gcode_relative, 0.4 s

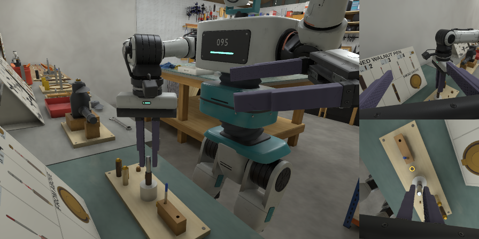R 468 94 115, 0 0 -100, 83 -55 -1, 19. L 419 300 329, 67 -72 -18, -71 -69 14, 128. Base. Camera 702 522 385, -57 -76 -32, -80 59 4

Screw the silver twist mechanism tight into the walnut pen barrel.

T1 G91 G1 X0.0 Y0.0 Z0.0 A0.0 B0.0 C-1.0 S7.6
